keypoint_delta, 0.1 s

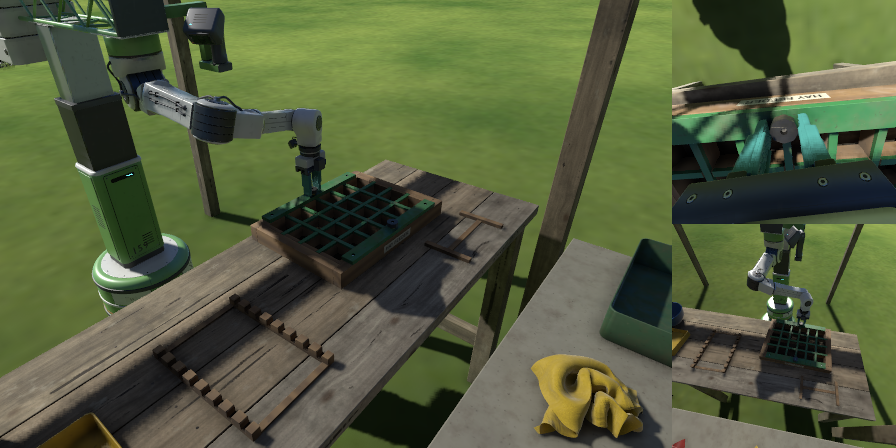R -93 667 1288, 0 100 0, 60 0 80, 35. Base. Camera 748, -1 53 85, 100 2 0

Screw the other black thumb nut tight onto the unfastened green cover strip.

R500500500497501497504500504 B500500500
